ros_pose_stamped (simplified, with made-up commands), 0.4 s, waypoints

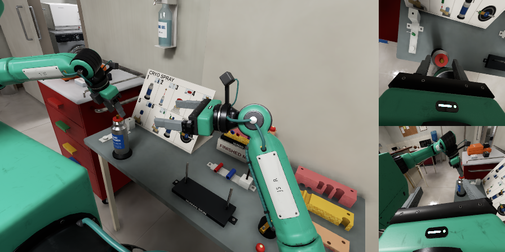R 440 -85 342, -11 98 -16, 99 11 -1, 106. L 534 220 210, 36 -8 -93, -12 -99 3, 56. Base. Camera 49 -330 591, 76 37 -53, 47 -88 7
right_pose: {position: {x: 0.4400, y: -0.0849, z: 0.3418}, orientation: {x: -0.511, y: -0.565, z: -0.431, w: 0.484}}
right_gripper: {position: 0.1060}
left_pose: {position: {x: 0.5338, y: 0.2200, z: 0.2098}, orientation: {x: 0.981, y: -0.058, z: 0.184, w: 0.028}}
left_gripper: {position: 0.0559}
base: {forward: 0.0000, left: 0.0000, turn_left: 0.000}

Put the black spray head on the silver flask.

right_pose: {position: {x: 0.4557, y: -0.1560, z: 0.2918}, orientation: {x: -0.541, y: -0.653, z: -0.370, w: 0.378}}
right_gripper: {position: 0.1000}
left_pose: {position: {x: 0.5060, y: 0.2504, z: 0.2098}, orientation: {x: 0.941, y: -0.145, z: 0.278, w: 0.126}}
left_gripper: {position: 0.0709}
base: {forward: 0.0000, left: 0.0004, turn_left: 0.000}
